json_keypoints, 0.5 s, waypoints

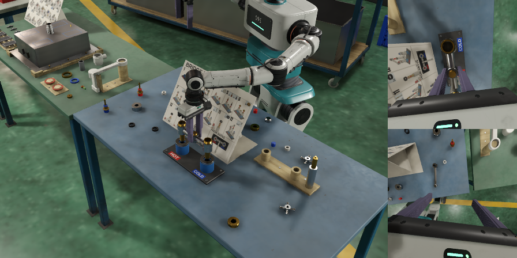R 381 -300 339, 0 0 -100, 0 -100 0, 128. L 612 318 134, 0 0 -100, 95 30 0, 34. Base. Camera 1164 1502 1168, -33 -72 -61, -91 42 0
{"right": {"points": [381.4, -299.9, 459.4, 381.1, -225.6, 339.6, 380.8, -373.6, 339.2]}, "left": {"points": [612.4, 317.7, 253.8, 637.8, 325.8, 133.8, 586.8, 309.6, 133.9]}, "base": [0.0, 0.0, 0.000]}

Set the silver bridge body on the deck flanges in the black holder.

{"right": {"points": [380.5, -300.3, 459.6, 380.3, -226.0, 339.8, 380.0, -374.0, 339.4]}, "left": {"points": [612.5, 316.8, 229.8, 632.1, 323.1, 109.8, 592.5, 310.6, 109.8]}, "base": [0.1, 0.0, 0.000]}
